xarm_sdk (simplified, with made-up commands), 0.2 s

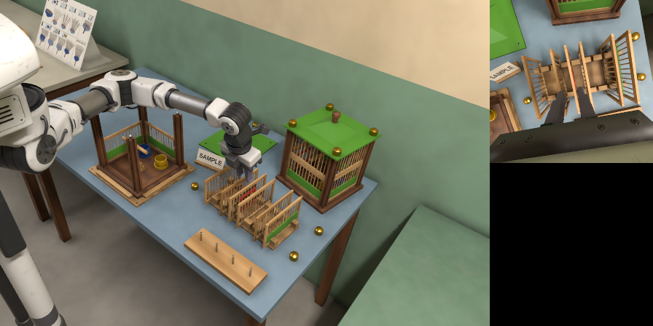R 704 -225 163, 26 -1 -97, -5 -100 -1, 24. Base. Camera 13 -725 889, 63 46 -63, 63 -77 7
arm.set_servo_cartesian([703.7, -225.5, 162.7, -179.6, -14.9, -2.7])
arm.set_gripper_position(185)
base.move(0.0, 0.0, 0.0)

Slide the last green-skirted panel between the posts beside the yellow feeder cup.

arm.set_servo_cartesian([712.0, -286.0, 161.9, -179.9, -15.3, -3.1])
base.move(0.2, -0.1, 0.0)
